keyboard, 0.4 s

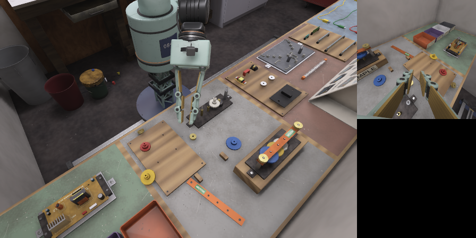R 5 534 421, -10 74 -67, -98 6 20, 24. Camera 648, -3 79 61, 100 4 0

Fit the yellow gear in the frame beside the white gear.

> a59 f2 s67 q3 l2
